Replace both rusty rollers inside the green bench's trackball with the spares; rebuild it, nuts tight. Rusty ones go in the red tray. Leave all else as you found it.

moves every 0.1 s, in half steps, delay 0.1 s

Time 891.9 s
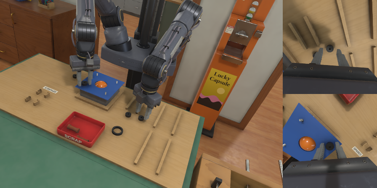C536 R462638441500600500412500453033e446545510 L526648415500600500568500427041e559555478

R500498502500388500500e472518499
R500498502500384500500
R500500502500386500500
R502498502500388500500e474522497
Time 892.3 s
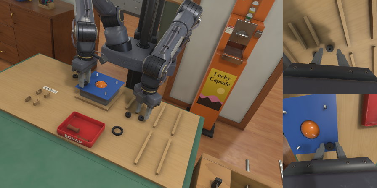C536 R462638441500600500471500404033e441548510 L526648415500600500568500427041e559555478

R502498502500384500500
R500500502500386500500
R502500502500384500500
R500498502500386500500e478522497
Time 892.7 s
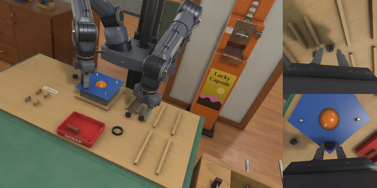C536 R462638440500600500554500416033e436552509 L526648415500600500568500427041e559555478

R502498502500384500500
R500500502500386500500
R502498502500384500500e480526497
R502498502500384500500
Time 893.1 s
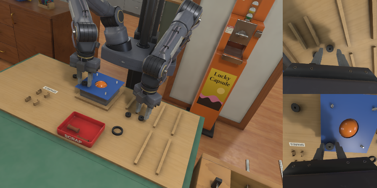C536 R462638441500600500599500487033e432556509 L526648415500600500568500427041e559555478

R500500502500384500500
R500498502500384500500e482524495
R502498502500384500500
R502500502500384500500
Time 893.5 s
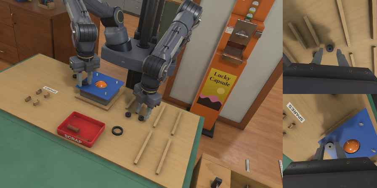C536 R462638441500600500573500568033e427561509 L526648415500600500568500427041e559555478

R502498502498386500500e488524495
R500498502498384500500
R500500502500384500500
R502498502500386500500e490524494
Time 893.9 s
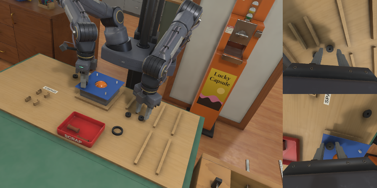C536 R462638441500600500494500600033e424566509 L526649415500600500568500427041e559555478

R502498502500386502500
R502498502500386500500e492524494
R502498502500384500500
R500500502498384500500e490524496
